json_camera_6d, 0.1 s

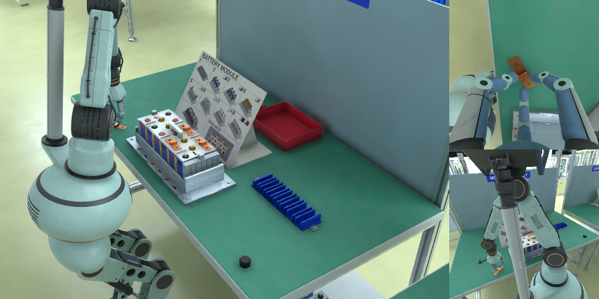R -426 -127 2174, -1 83 56, 99 -8 13, 25, tips 0 -21 146, 17 10 147, -18 10 146. Base. Camera 1153, 0 -83 -56
{"arm": {"position": [-0.426, -0.127, 2.174], "rotation": [-0.152, -0.550, 0.821, 0.988, -0.080, 0.130], "gripper": 0.025, "thumb": [0.000, -0.021, 0.146], "index": [0.017, 0.010, 0.147], "middle": [-0.018, 0.010, 0.146]}, "base": [0.000, 0.000, 0.000]}

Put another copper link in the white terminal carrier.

{"arm": {"position": [-0.427, -0.118, 2.181], "rotation": [-0.153, -0.556, 0.817, 0.988, -0.089, 0.124], "gripper": 0.025, "thumb": [0.000, -0.020, 0.147], "index": [0.018, 0.010, 0.147], "middle": [-0.018, 0.010, 0.147]}, "base": [0.000, 0.000, 0.000]}
